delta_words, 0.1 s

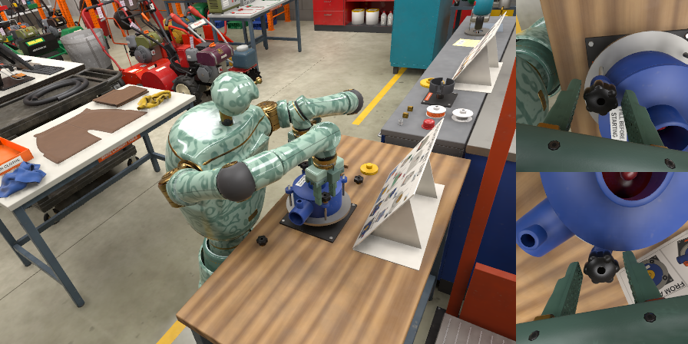R 111 710 858, -1 100 0, 81 0 59, 47. L 72 712 1038, 0 100 0, 61 0 -79, 47. Base. Camera 1717, -8 57 82, 99 13 0

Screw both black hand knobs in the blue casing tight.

R right 0 ccw 20 L down 1 ccw 20 B500500500
